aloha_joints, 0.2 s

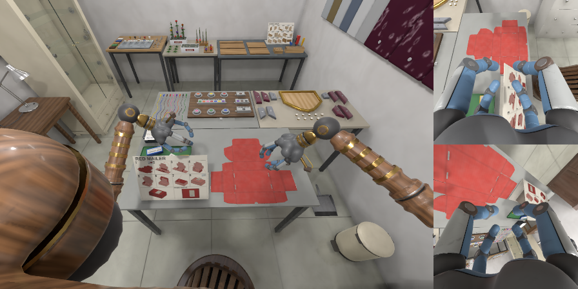R joints 46 64 -89 105 86 -74 -42, 631 -35 367, -7 51 -86, -11 85 52, 50, tips 0 -35 179, 35 0 179, 0 35 179, -35 0 179. L joints 90 31 -66 115 80 -101 79, 566 366 401, 32 -68 -67, -48 -72 50, 50, tips 0 35 179, 35 0 179, 0 -35 179, -35 0 179. Torso joints 609. Base. Camera 109 29 1029, 60 23 -77, 36 -93 0
[1.578, 0.533, -1.144, 2.011, 1.400, -1.755, 1.370, 0.26, 0.000, 0.035, 0.179, 0.035, 0.000, 0.179, 0.000, -0.035, 0.179, -0.035, 0.000, 0.179, 0.811, 1.125, -1.552, 1.837, 1.497, -1.284, -0.733, 0.26, 0.000, -0.035, 0.179, 0.035, 0.000, 0.179, 0.000, 0.035, 0.179, -0.035, 0.000, 0.179, 0.609, 0.000, 0.000, 0.000]

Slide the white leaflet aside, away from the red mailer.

[1.599, 0.543, -1.170, 2.004, 1.407, -1.752, 1.371, 0.26, 0.000, 0.035, 0.179, 0.035, 0.000, 0.179, 0.000, -0.035, 0.179, -0.035, 0.000, 0.179, 0.811, 1.125, -1.553, 1.836, 1.497, -1.284, -0.734, 0.26, 0.000, -0.035, 0.178, 0.035, 0.000, 0.179, 0.000, 0.035, 0.179, -0.035, 0.000, 0.179, 0.609, 0.000, 0.000, 0.000]
